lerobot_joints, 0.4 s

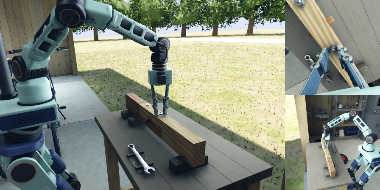R joints -114 -53 -123 91 -48 64 116, 501 -266 155, 0 0 -100, 92 -38 0, 26. Torso joints 390. Base. Camera 25 -1009 492, 44 85 -29, 88 -48 -4
{"j1.pos": -113.8, "j2.pos": -52.6, "j3.pos": -122.8, "j4.pos": 91.1, "j5.pos": -47.9, "j6.pos": 63.9, "j7.pos": 115.8, "grip.pos": 19, "t1.pos": 390.3, "forward.pos": 0.0, "left.pos": 0.0, "turn_left.pos": 0.0}

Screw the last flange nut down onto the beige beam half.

{"j1.pos": -110.1, "j2.pos": -58.3, "j3.pos": -113.9, "j4.pos": 91.2, "j5.pos": -56.4, "j6.pos": 69.2, "j7.pos": 67.4, "grip.pos": 19, "t1.pos": 390.3, "forward.pos": -0.1, "left.pos": -0.1, "turn_left.pos": 0.0}
